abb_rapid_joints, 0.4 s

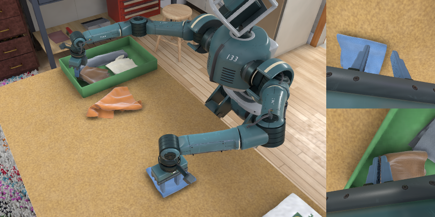R joints 87 47 -86 44 -100 81 38, 605 -507 56, 15 -14 -98, -64 -77 1, 4. L joints 106 42 -113 72 -74 84 117, 552 304 91, -3 0 -100, 100 0 -3, 46. Torso joints 278. Base. Camera 871 787 999, -37 -62 -69, -86 51 1
T_ROB_R: MoveAbsJ [86.7,47.0,-85.7,44.0,-100.4,80.8,37.5], vmax, fine, tool0;
T_ROB_R: g_MoveTo 4.4;
T_ROB_L: MoveAbsJ [106.1,42.0,-112.8,72.4,-74.0,84.3,116.8], vmax, fine, tool0;
T_ROB_L: g_MoveTo 46.0;
Set_torso [278.1];
Set_base [0.0,0.0,0.0];

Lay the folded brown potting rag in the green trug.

T_ROB_R: MoveAbsJ [86.6,47.6,-85.8,46.4,-100.4,80.6,35.3], vmax, fine, tool0;
T_ROB_R: g_MoveTo 4.3;
Set_base [0.0,0.1,0.0];
